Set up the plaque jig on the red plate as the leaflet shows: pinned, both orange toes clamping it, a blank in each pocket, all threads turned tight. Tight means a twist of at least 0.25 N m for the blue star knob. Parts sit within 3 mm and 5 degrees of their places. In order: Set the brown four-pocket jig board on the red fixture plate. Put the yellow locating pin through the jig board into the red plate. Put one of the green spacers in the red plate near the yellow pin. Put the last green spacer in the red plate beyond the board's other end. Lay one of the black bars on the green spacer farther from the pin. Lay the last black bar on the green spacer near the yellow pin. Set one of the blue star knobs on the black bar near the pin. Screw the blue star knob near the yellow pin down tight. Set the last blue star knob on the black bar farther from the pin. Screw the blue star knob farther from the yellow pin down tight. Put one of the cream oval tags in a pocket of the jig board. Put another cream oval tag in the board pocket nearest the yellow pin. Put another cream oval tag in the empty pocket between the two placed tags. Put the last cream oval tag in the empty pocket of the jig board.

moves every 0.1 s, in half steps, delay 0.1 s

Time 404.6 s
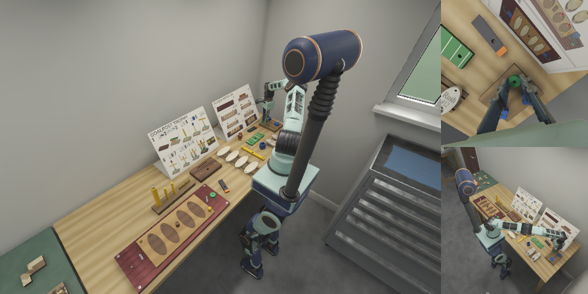C540 R582727591500600500470500595029e598622511

R500464500
R500470500
R500482500
hold
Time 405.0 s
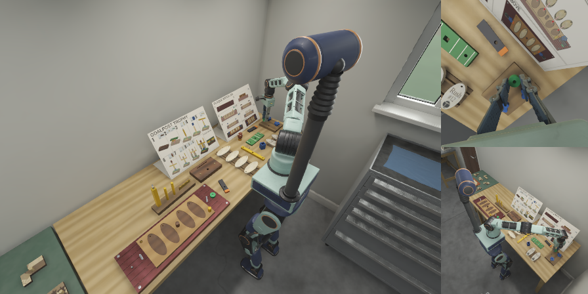C540 R582721591500600500470500595029e598618510

hold
hold
hold
R495480493
R486460482
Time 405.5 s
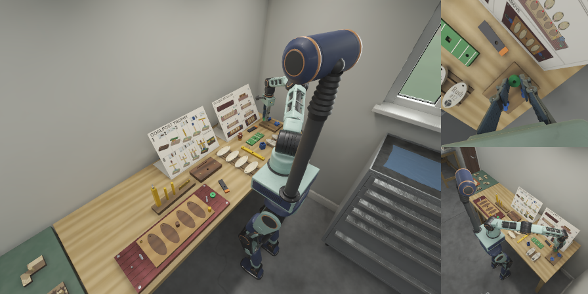C540 R582720591500600500470500595029e597618510

R470454456
R453462431
R442474418500498500500
R439486413e495438459
